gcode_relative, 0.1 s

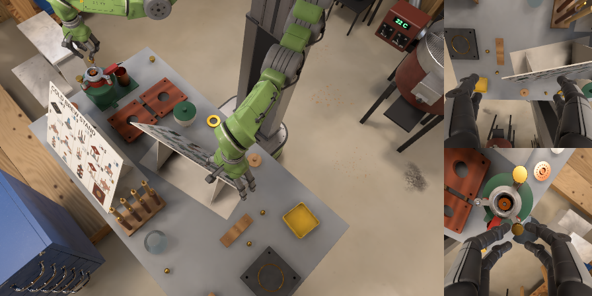R 516 -437 210, 0 0 -100, 56 -83 0, 22, tips 19 -19 147, 18 19 147, -18 19 146, -18 -19 146. L 503 331 313, 0 0 -100, 0 -100 0, 126, tips 18 74 147, 18 -74 147, -18 -74 147, -18 74 147. Base. Camera 762 532 1188, -31 -29 -90, -72 70 3

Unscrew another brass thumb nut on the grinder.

T1 G91 G1 X0.1 Y0.4 Z-4.1 A0.0 B0.0 C0.0 S22.4
